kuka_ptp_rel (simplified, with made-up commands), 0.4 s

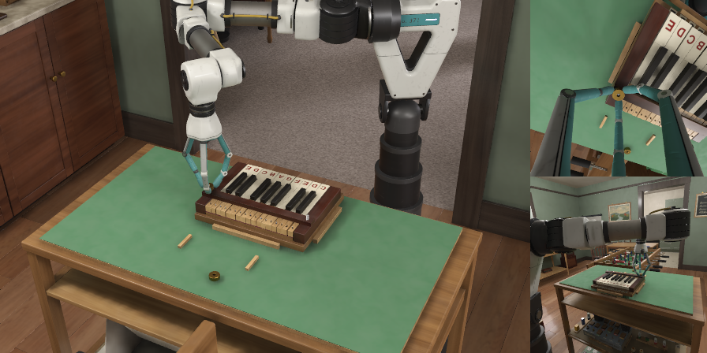R joints 76 102 -76 122 92 -87 -35, 358 -556 87, 0 0 -100, 56 83 0, 20, tips 0 -17 198, 14 7 199, -14 8 198. Torso joints 341. Base. Camera 1845 -456 1072, -84 2 -54, 4 100 -3

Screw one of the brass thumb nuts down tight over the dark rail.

PTP_REL {A1 1.33, A2 -0.10, A3 -1.13, A4 -0.05, A5 -0.18, A6 -0.42, A7 45.81}
GRIP(4.3)
SET_thumb({thumb_x 0.0, thumb_y 1.7, thumb_z -0.2})
SET_index({index_x -2.2, index_y -0.7, index_z -1.0})
SET_middle({middle_x 2.5, middle_y -1.5, middle_z 0.0})
